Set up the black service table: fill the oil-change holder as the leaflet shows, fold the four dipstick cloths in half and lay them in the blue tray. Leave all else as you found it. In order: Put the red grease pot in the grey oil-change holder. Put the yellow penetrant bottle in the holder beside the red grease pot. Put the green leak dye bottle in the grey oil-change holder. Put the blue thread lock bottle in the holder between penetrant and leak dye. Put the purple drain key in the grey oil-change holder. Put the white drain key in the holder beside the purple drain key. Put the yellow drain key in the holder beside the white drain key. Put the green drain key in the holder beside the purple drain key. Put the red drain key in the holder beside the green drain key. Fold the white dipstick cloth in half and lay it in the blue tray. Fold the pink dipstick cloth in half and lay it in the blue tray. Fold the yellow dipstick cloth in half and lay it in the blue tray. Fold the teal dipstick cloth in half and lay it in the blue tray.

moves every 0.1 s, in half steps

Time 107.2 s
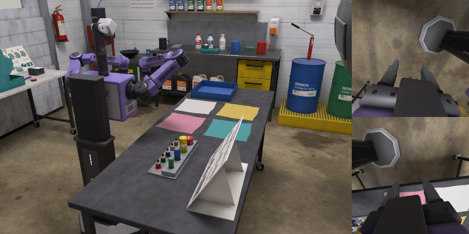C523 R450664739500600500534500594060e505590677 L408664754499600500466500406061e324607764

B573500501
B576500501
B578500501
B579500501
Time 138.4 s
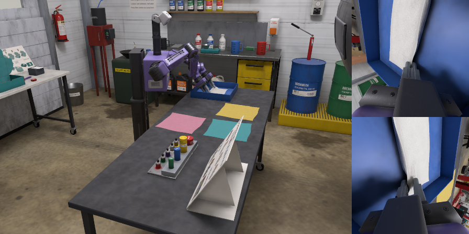C523 R566696822557579476573438470024e526597773 L583697863557579476427562530019e499637939

hold
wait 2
R496498500e502504496 L497494501502502501500
R493494501500502500500e506504489 L492488503
R487482504502502501500e510506480 L487476504
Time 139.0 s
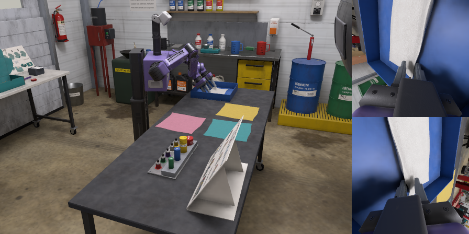C523 R566696822557579476573438470024e526597773 L583697863557579476427561530024e498637939

R483470507503502504503e513504471 L483468507501500503503
R480460508503500508500e511498465 L480460508503500506500
R483454507505500512504 L483454507505500512504
R488450505507500517500 L488450505509500518500
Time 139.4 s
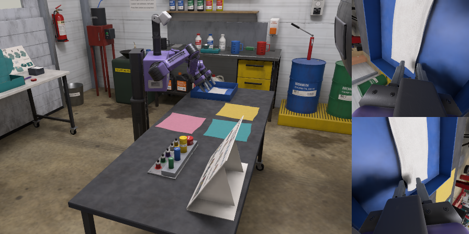C523 R563691823554581477575441469031e528597768 L580691865554581477425559531031e496635940

R492446503510500523506 L492446503509500525506
R496442503512500529500 L496442500512500529500
R498440499513500532505e511496436 L497440501513500532505
R500438500514500534500 L498438499514500534500
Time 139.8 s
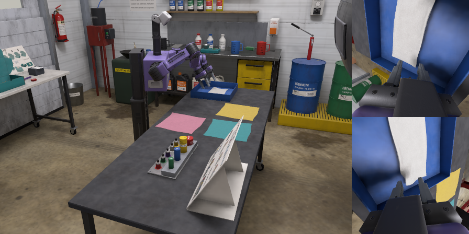C523 R562683824544588482581452466042e528594759 L579683865544588482419548534042e501632938

R501440498514500534504 L500438500514500534504
R500444500513500532500 L499442497515502532500
R500450500512500529500 L499448497512502529500e552480469
R500462500509500522500 L499460497510500523500
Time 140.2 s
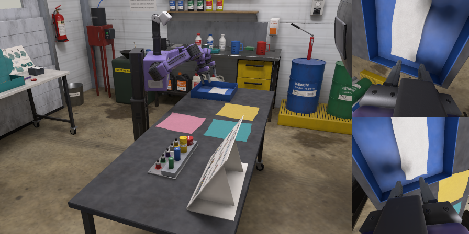C523 R562672824525596490589473463046e530595751 L579672865525596490411527538046e510628933

R500472500505500516500 L500472500
R500486500503500508500 L500486500504500509500
hold
R500498500
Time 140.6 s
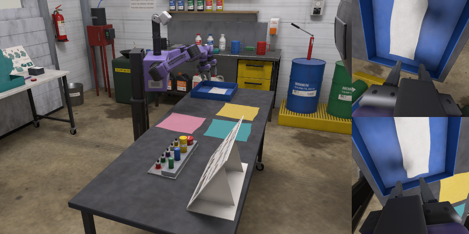C523 R562669824519598492590480462046e530595749 L579669865518598493410520538046e514627931

L500500500
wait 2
B500500498
B500500490
B500500479
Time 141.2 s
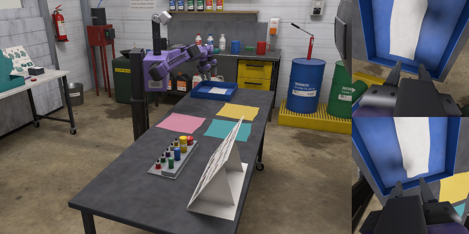C523 R562669823519598492590480462046e529595749 L579669864518598493410520539046e515627930

R499500497 B500500467
R500500496 L500498496 B500500456
L500498496 B500500446
B500500437
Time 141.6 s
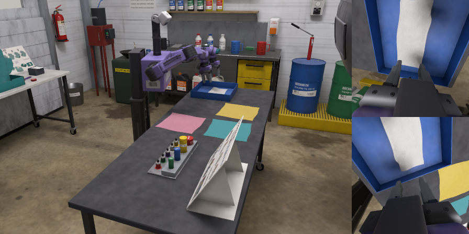C523 R563669810518598490585480452046e522595740 L585669849517598490415520549046e528627922

R499500497 B500500430
L501500498 B500500424
R499500497 B500500420
L499500497 B500500416
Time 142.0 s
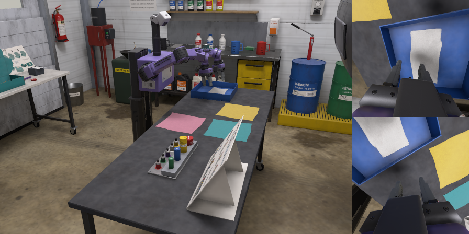C523 R561669790515598487575480437046e506595727 L590669825515598488425519563046e549626904

B500500414
B500500414
B500500416
B500500420
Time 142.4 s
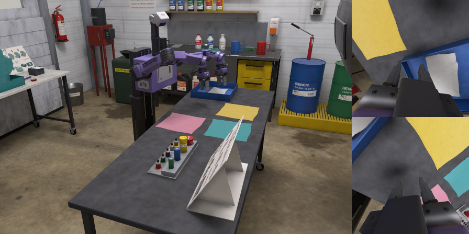C523 R551669761511598483556480419046e484595716 L588669787511598484445519581046e569626878

B500500424
B500500431
B500500438
B500500447
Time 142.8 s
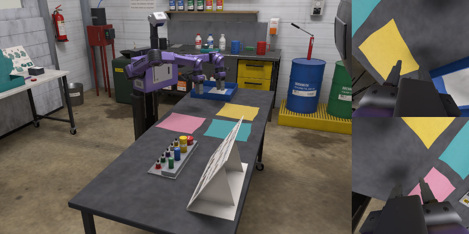C523 R539669743508598481539480410046e465595712 L581669760508598482462519590046e580626853

L501500503 B500500457
B500500468
R501500503 B500500479
L501500503
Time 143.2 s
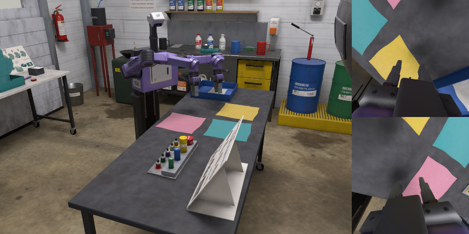C523 R532669734506598481529480407046e455595711 L575669748506598482471519594046e583626840

R503500504 L503500504
hold
hold
hold
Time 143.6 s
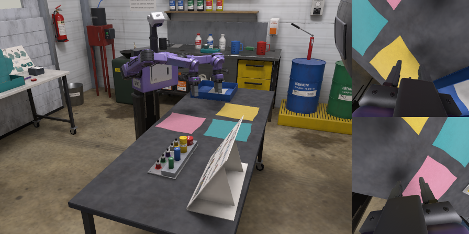C523 R532669735506598481529480407046e455595711 L575669748506598481471520594046e583627840

hold
R492504489502496501503 L491504495500496500503
R483508476502492501504 L480508490502490501504
R465516446506482501500 L458518476504480502500
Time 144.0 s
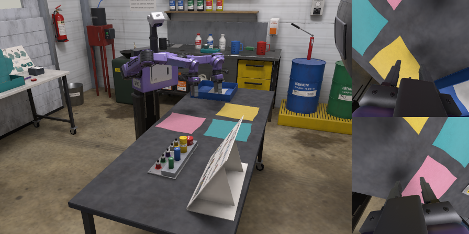C523 R531669733506598481531480407050e454595710 L574669748506598482469519593050e583626840

R448524421508474502500e431532433 L436524462505472503500
R438530402510466503500e414548422 L421530452507466504500
R433534395509464505503e410554426 L414532449509464505503
R435534394506462505500e411552438 L413532450509464505500
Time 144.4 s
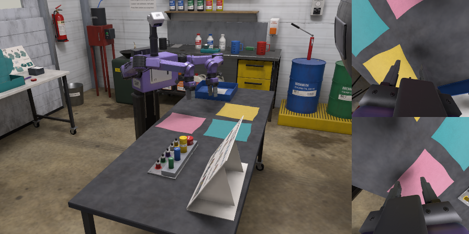C523 R524673722507599486544484411053e441602699 L565673742507599486456516588053e583625829

R437534395506464505500e414550449 L412532452509462505500
R440534399506464505500e418550458 L411534454506462505500
R440534399508464506503e425550466 L409534450506462505503
R441534397506462505500e431548473 L407534449505464507500
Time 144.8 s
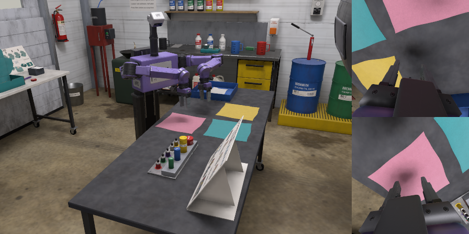C523 R513679703507599492563490423056e428610691 L549679733507599492436510576056e580623814

R443534398505462507500e439544479 L405532448505464507500
R444534399505462507500e447544484 L405532448505464507500
R447534403505464507503 L405532448505464507503
R451534407505466507500 L410534449505466507500e451510416
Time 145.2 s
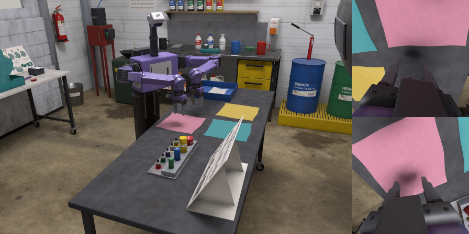C523 R505684689505600497577494436059e418617688 L536684726505600497423506564059e574623798

R456536416503468506500 L415536451503468506500e451512425
R462538431503474506500 L426538460503474506500e457518439
R472542445502478505500 L441542470502478505500e464522452
R481544463501486503500 L461544480500486504500
